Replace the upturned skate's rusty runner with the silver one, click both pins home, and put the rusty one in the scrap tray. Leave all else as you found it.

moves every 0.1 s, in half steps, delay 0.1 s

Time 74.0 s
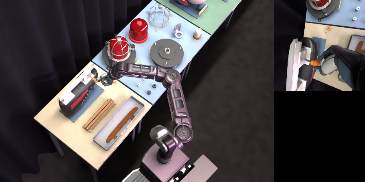C563 R465919476409535479527590533008t514524604i513552605m505538553r491536547l482535542e563889464

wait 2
R498500499499494502500
R496500500501492503500
R493500500501494503500
R493498500
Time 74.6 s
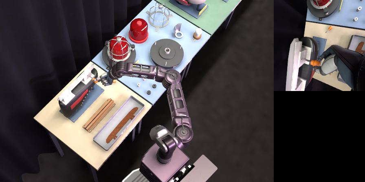C563 R464919476409534476525591534008t514524604i513552605m505538553r491536547l482535542e563889464

R493500500
R493500500
R493502500
R494500501
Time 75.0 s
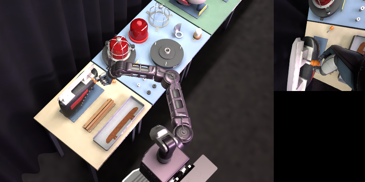C563 R463919477409533475524591534008t514524604i513552605m505538553r491536547l482535542e562889464

R494500501
R494498501
hold
R498498499
